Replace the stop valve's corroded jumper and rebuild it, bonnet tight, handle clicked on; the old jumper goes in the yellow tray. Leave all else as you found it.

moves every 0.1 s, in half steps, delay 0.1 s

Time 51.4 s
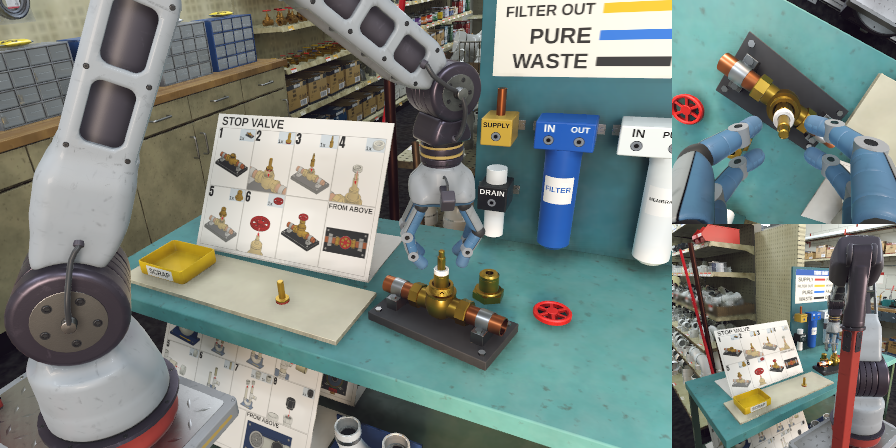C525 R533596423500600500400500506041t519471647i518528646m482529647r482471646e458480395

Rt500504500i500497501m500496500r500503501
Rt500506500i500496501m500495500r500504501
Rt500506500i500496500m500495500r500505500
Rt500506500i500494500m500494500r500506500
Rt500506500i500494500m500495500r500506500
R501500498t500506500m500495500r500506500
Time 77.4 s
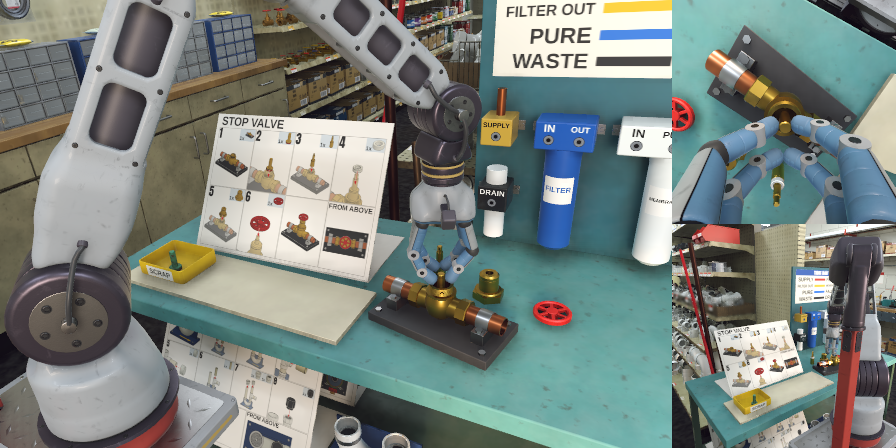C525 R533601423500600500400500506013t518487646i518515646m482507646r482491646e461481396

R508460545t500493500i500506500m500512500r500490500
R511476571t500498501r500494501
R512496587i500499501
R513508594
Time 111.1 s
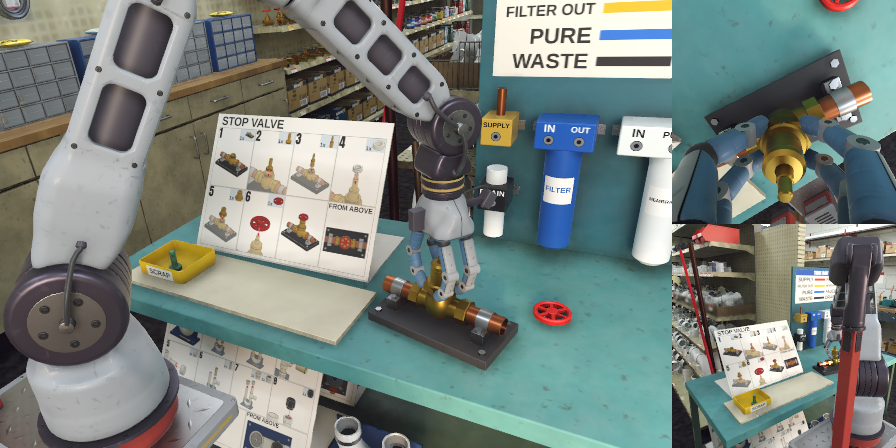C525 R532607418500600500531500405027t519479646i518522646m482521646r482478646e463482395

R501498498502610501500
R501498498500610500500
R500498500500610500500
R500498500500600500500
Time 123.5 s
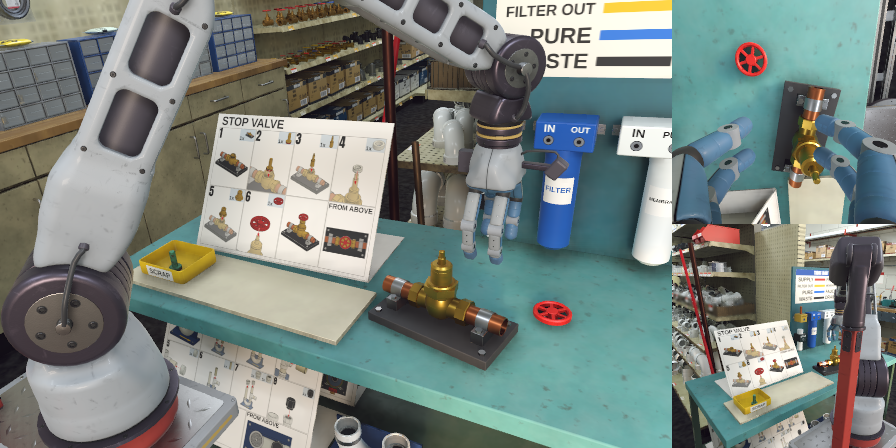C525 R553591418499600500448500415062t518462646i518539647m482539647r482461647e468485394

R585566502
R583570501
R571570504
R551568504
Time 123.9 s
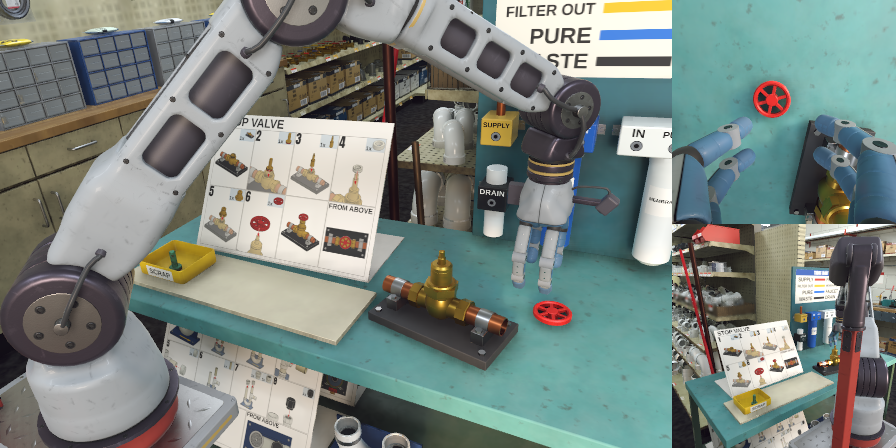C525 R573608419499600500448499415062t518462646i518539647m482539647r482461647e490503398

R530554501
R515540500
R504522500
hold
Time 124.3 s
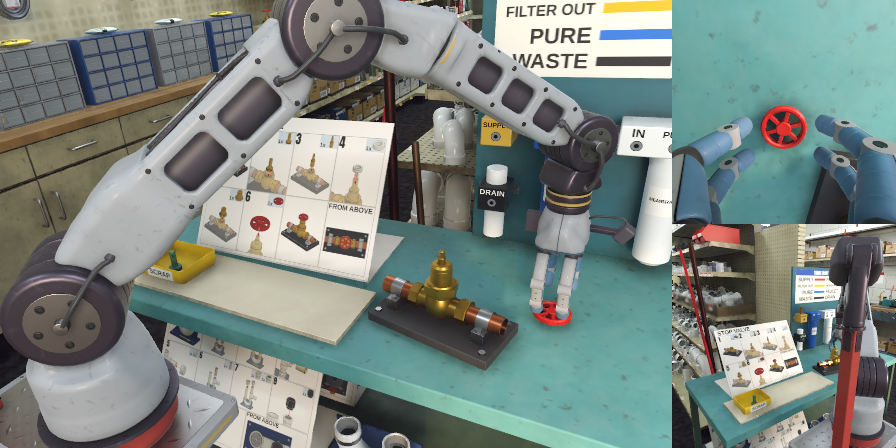C525 R577617419499600500448500415062t518462646i518539647m482539647r482461647e495509399

hold
R500500500
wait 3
R500502500
hold
hold
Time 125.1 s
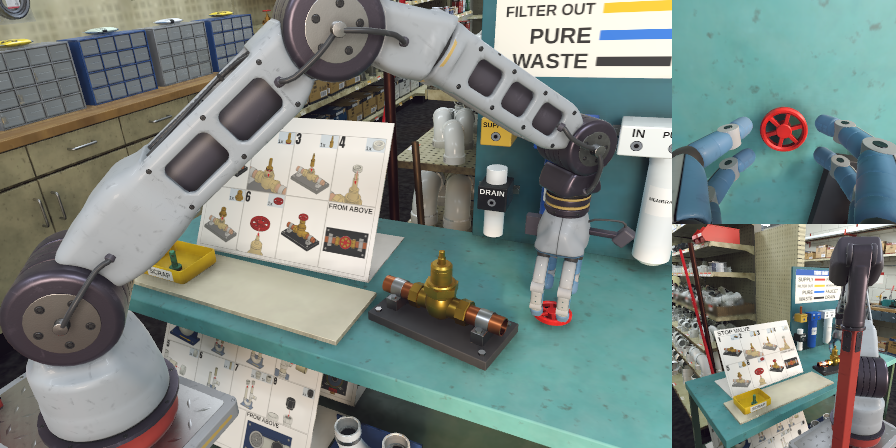C525 R577618419500600500448500415062t518462646i518539647m482539647r482461647e495509399

hold
R500510500
R500520500
R500524500
R500522500
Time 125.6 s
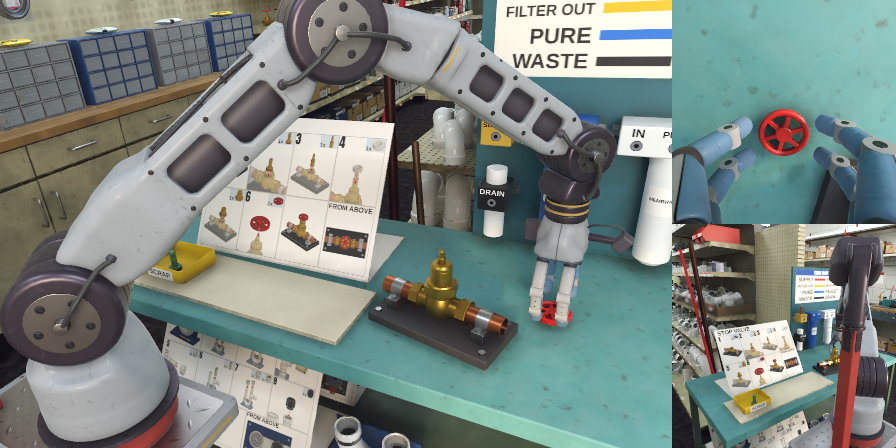C525 R577621419500600500448500415062t518462646i518539647m482539647r482461647e497510399

R500518500
R500514500
hold
hold
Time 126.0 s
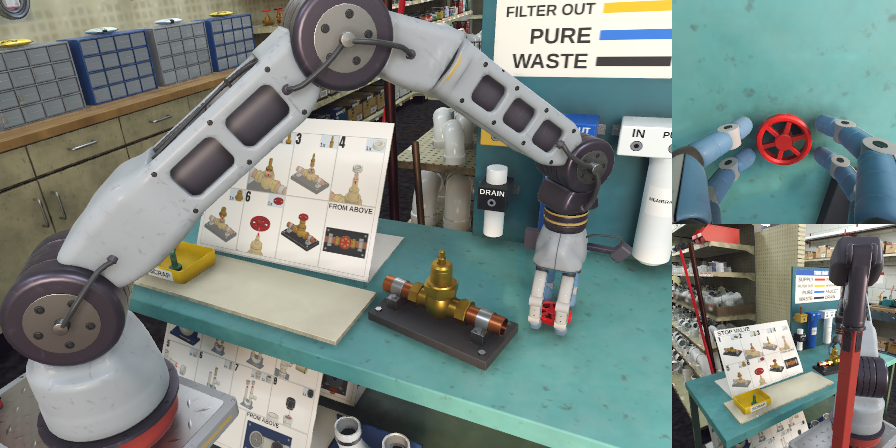C525 R577624419500600500448500415062t518462646i518539647m482539647r482461647e497512399

hold
Rt500503500i500496500m500496500r500504500
Rt500507500i500493500m500493500r500507500
Rt500510500i500490500m500490500r500510500
Rt500511500i500489500m500489500r500511500
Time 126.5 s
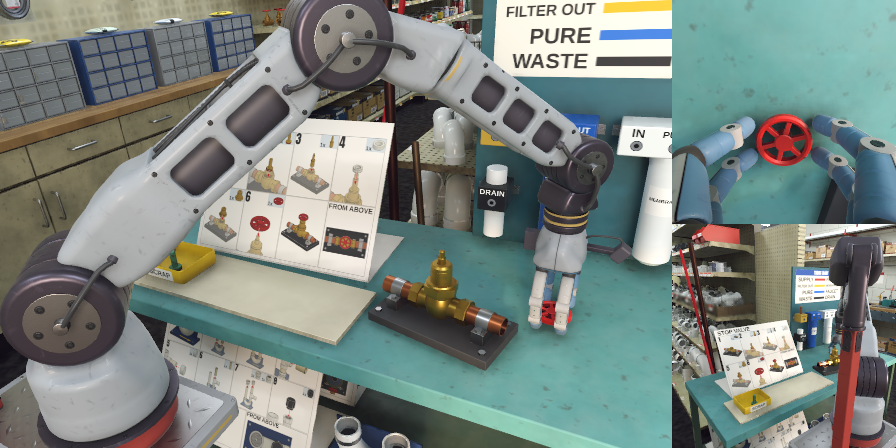C525 R577624419500600500448500415053t518466646i518535647m482535647r482465647e497512399

Rt500508498i500486497m500486497r500513497
Rt500521493i500469488m500469488r500531489
Rt500533485i500454475m500453475r500546476
Rt500535483i500452472m500451472r500549472
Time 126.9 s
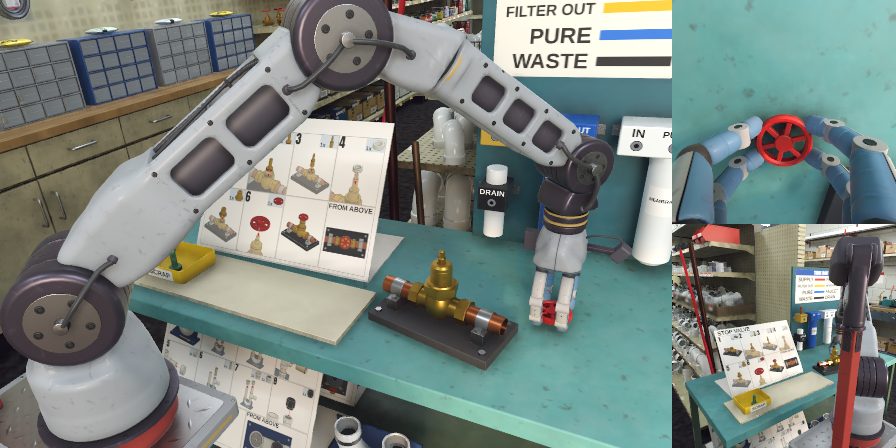C525 R577624419500600500448500415038t519473646i518527646m482527646r482472646e497512399

R499496502i500453474m500453474
R499486502r500548473
R500474500t499533485
R500464500
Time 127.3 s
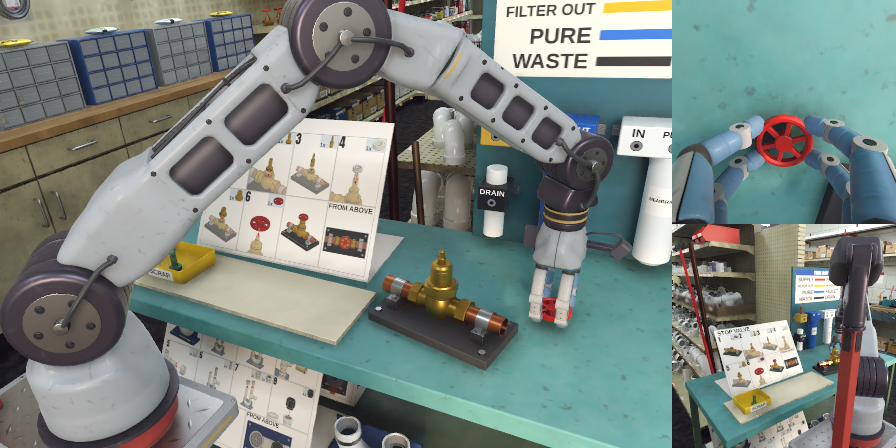C525 R577621419500600500448500415037t520474645i518527645m482527646r482473646e496510399

R500464500
R500474500
R500486500
R500492500
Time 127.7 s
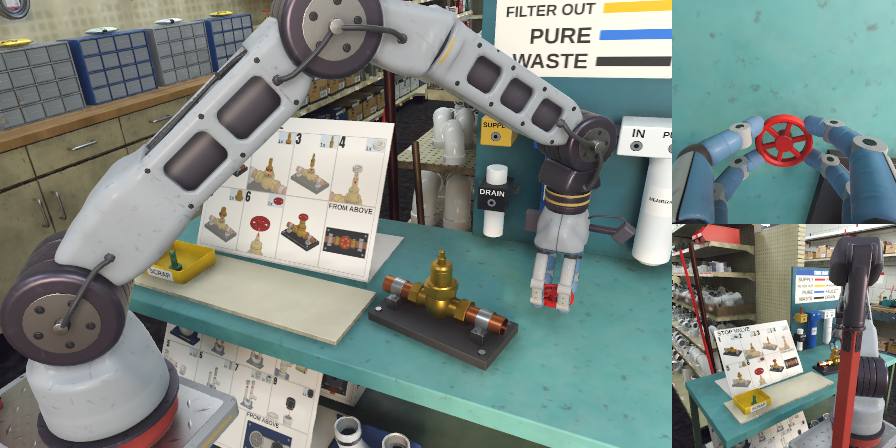C525 R577616419500600500448500415037t520474645i518527645m482527646r482473646e495508399

hold
hold
hold
R487488499
R470472499
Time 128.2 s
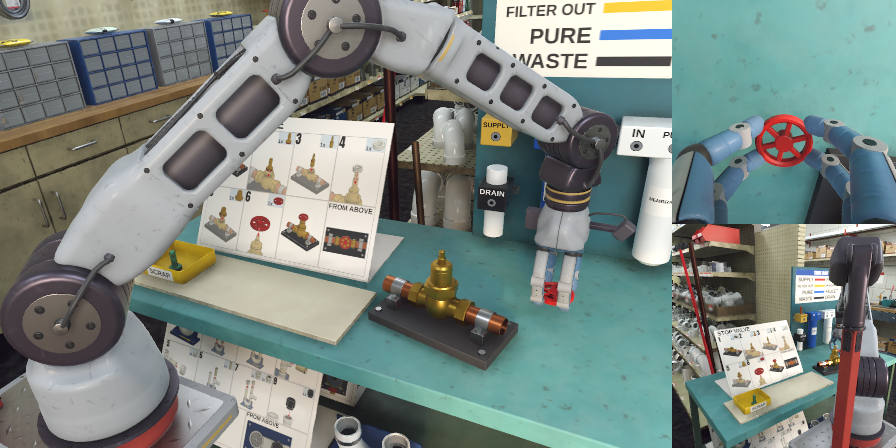C525 R577615419500600500448500415037t520474645i518527645m482527646r482473646e495508399

R448452498
R433442497
R424432498
R421430499
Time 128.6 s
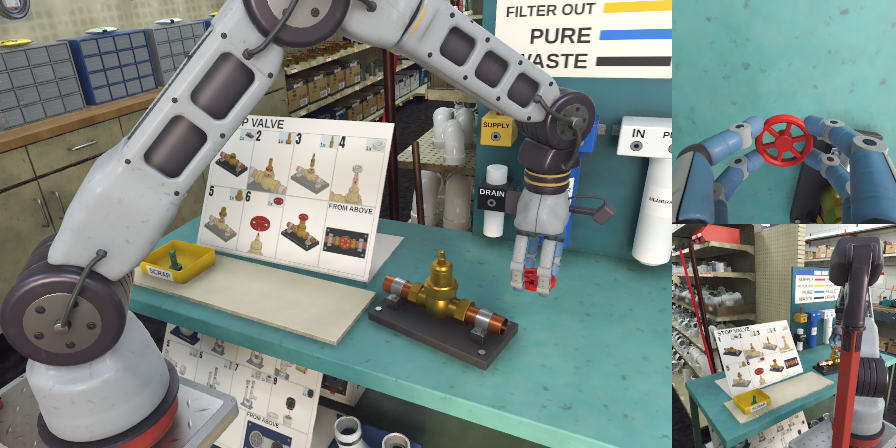C525 R565604419500600500448500415037t520474645i518527645m482527646r482473646e481494397

R422428497
R422430497
R420432496
R419438498
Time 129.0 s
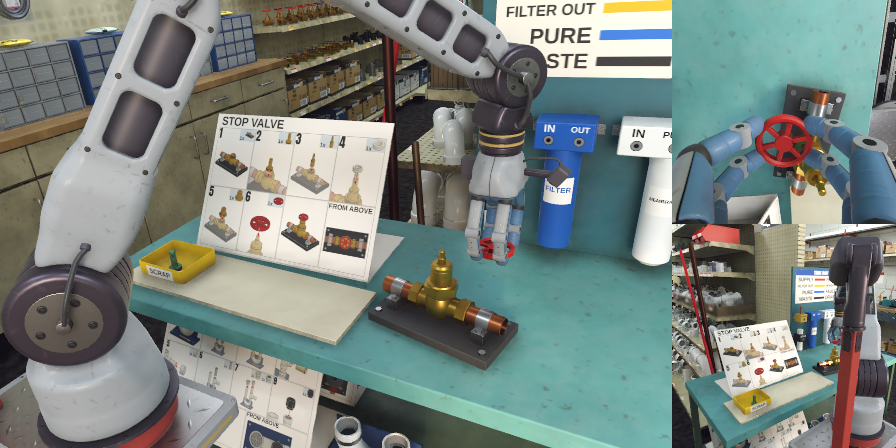C525 R550591418501600500448500415037t520474645i518527645m482527646r482473646e468485394

R426466498
R437498497
R463524498
R487534500
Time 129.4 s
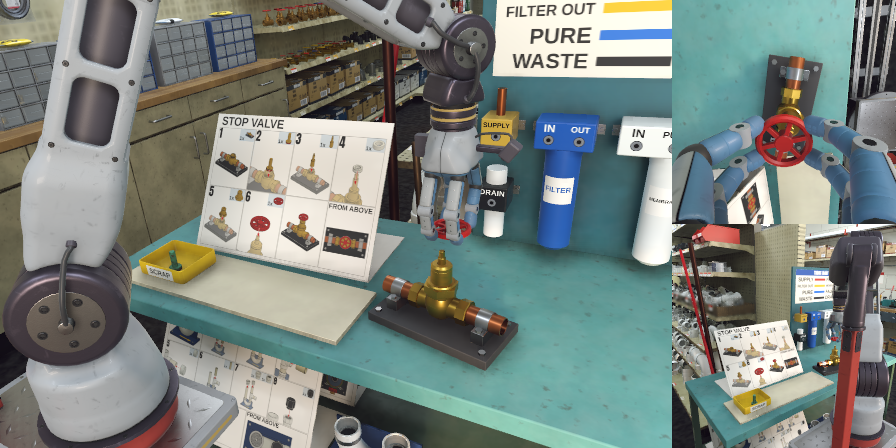C525 R534583418500600500448500415037t520474645i518527645m482527646r482473646e453477391

R500532500
R500522500t498533484i501453474m501453474r501548473
R500518500i501453474m501453474r501548473
R500516500i501453474m501453474r501548473
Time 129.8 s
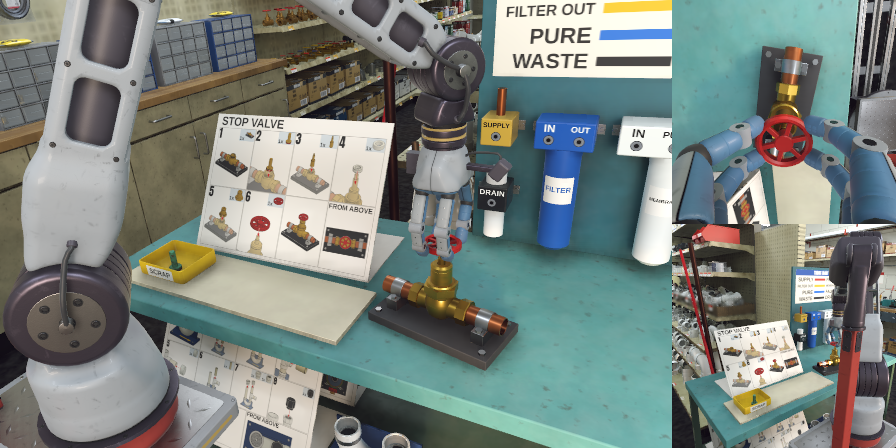C525 R532590418500600500448500415037t519474645i518527645m482527646r482473646e455478392

Ri501453474m501453474r501547473
R500502500i501453474m501453474r501547473
Ri501453474m501453474r501547473
Ri501453474m501453474r501547473
R500502500i501453474m501453474r501547473
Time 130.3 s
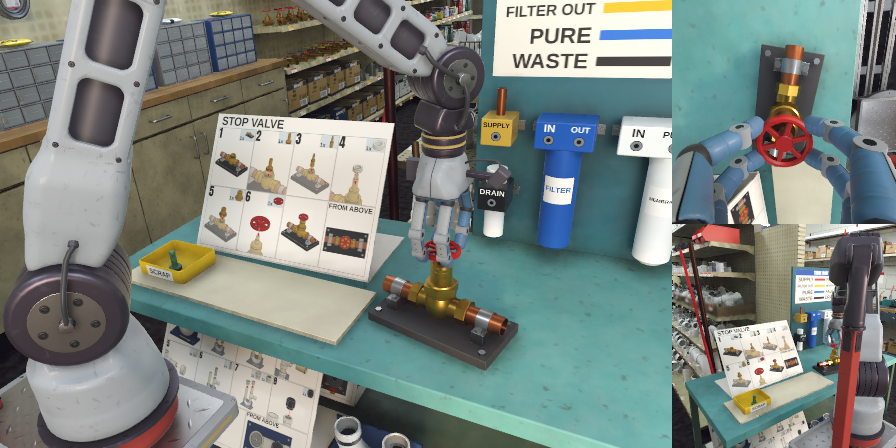C525 R532591418500600500448500415037t519474645i518527645m482527646r482473645e455478392

R500508500i501453474m501453474r501547473
R500514500i501453474m501453474r501547474
R500520500i501453474m501452474r501547474
R500526500i501453474m501452474r501547474
R498530499
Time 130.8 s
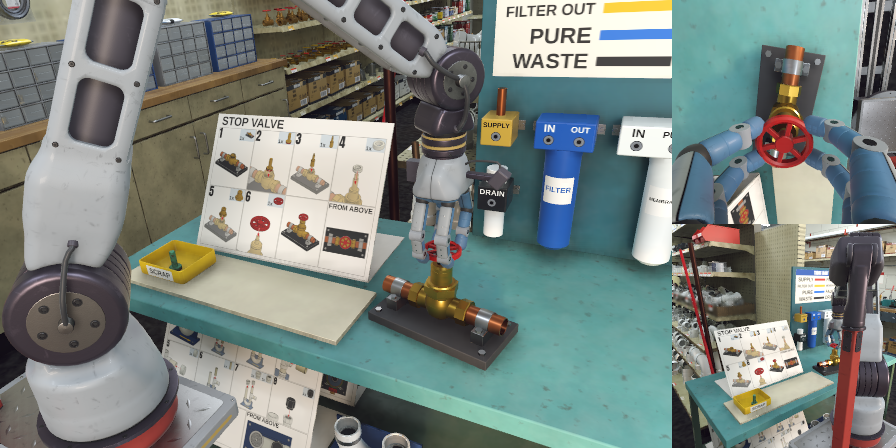C525 R533592418500600500448500415037t519474645i518527645m482527645r482473645e456479392

R498532499
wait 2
R497522501
R497514501
R498508499
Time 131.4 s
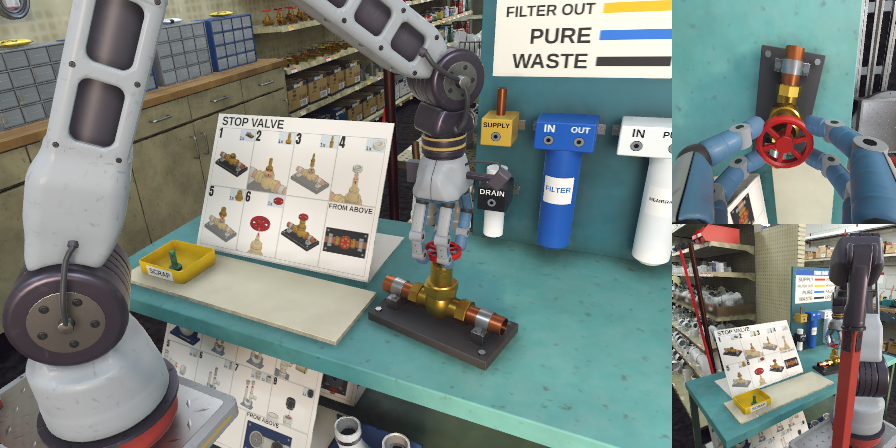C525 R532592418500600500448500415037t519474645i518527645m482527645r482473645e456479392

R498502499
R500498500
R500496500
R500494500
R500494500
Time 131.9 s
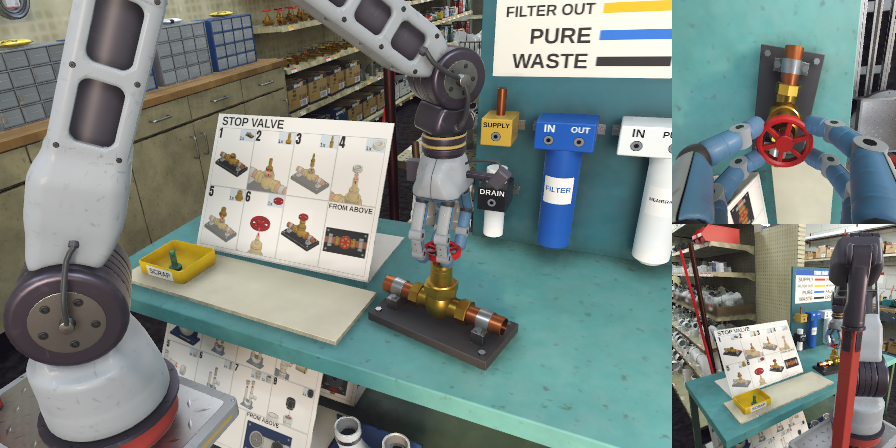C525 R532591418500600500448500415037t519474645i518527645m482527646r482473645e455479392

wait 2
Rt500517494i500473490m500473490r500526490
Rt500499500i500499500m500499500r500501500
Ri500500501m500500501r500500501
Ri500501500m500501500r500501500
Rt500500499r500501500
Ri500500499m500500499r500500499
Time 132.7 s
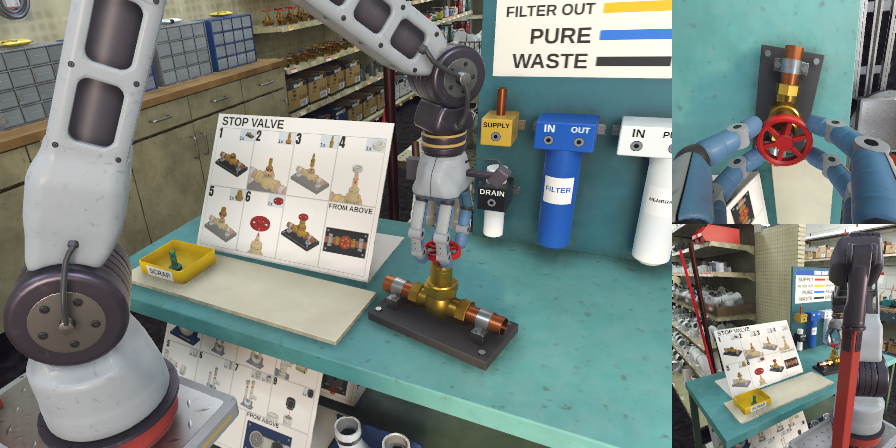C525 R532591418500600500448500415042t519472645i518529647m482530647r482471646e455478392

Rt500496500i500503499m500504499r500496499
Rt499490501i500509500m500509500r500490500
Rt499488501i500511500m500510500r500489500
Rt499493502i500507501m500506501r500493501
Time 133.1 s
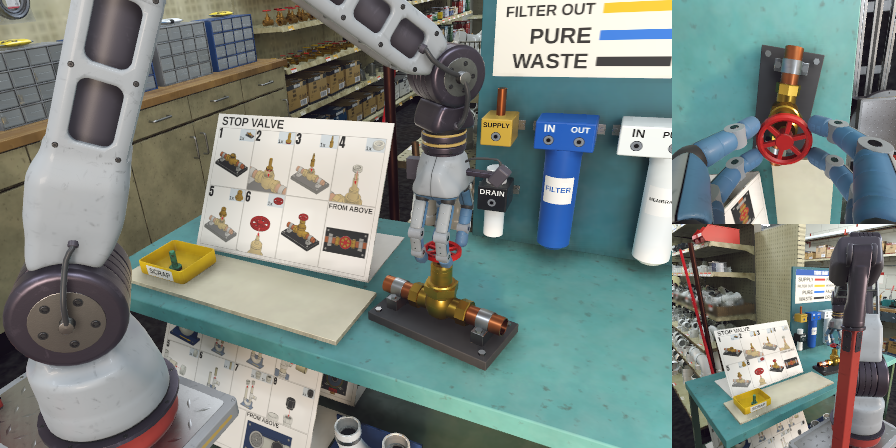C525 R532591418500600500448500415054t519465645i518535646m482535646r482465646e455478392

Rt500498501
hold
R500492500i500499500
R500476500
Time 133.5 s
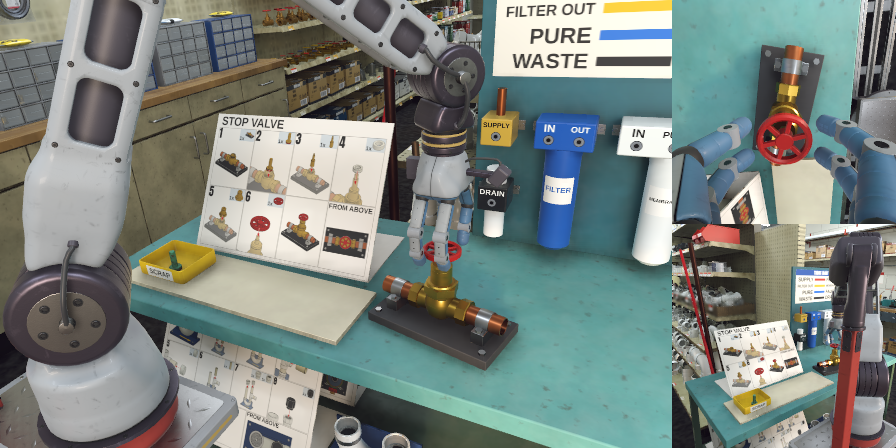C525 R532591418500600500448500415063t518461647i518540647m482540647r482460647e455478392

R496454498
R488434497
R472428489
R451438482
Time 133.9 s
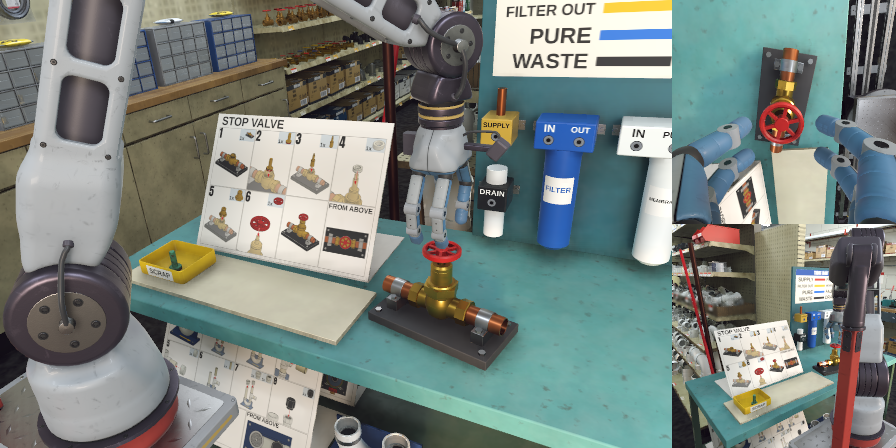C525 R531579417500600500448500415063t518461647i518539647m482540647r482460647e450476390

R439454478
R442470482
R454482485
R470490488
